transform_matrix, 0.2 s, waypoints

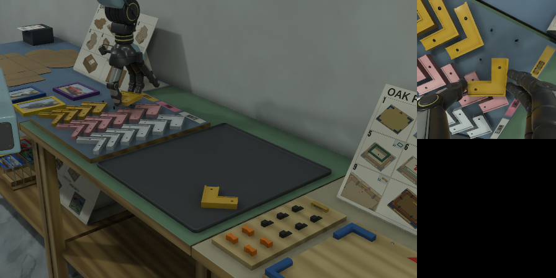R 566 550 74, 2 2 -100, 81 58 3, 82, tips 0 -53 176, 30 51 178, 0 52 178, -30 117 163. Base. Camera 117 -1204 693, 36 85 -40, 92 -39 1
matrix: -0.584 0.811 0.019 0.566 0.812 0.584 0.020 0.550 0.005 0.027 -1.000 0.074; gripper: 0.082; thumb: 0.000 -0.053 0.176; index: 0.030 0.051 0.178; middle: 0.000 0.052 0.178; ring: -0.030 0.117 0.163
base: 0.000 0.000 0.000

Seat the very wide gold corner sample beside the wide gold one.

matrix: -0.740 0.672 0.014 0.554 0.672 0.739 0.035 0.575 0.014 0.035 -0.999 0.072; gripper: 0.067; thumb: 0.000 -0.050 0.176; index: 0.030 0.048 0.178; middle: 0.000 0.050 0.178; ring: -0.030 0.119 0.163
